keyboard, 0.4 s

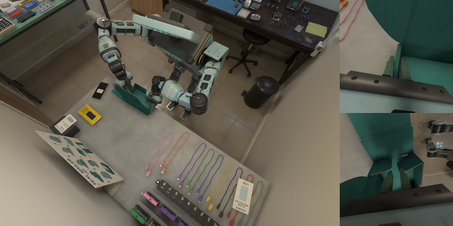R -284 964 654, 20 97 -15, 57 1 82, 20. L -143 1000 510, -33 69 -64, -82 12 56, 14. Base. Camera 1883, -1 90 44, 100 1 0

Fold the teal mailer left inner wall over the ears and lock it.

L> f10 s2 x3
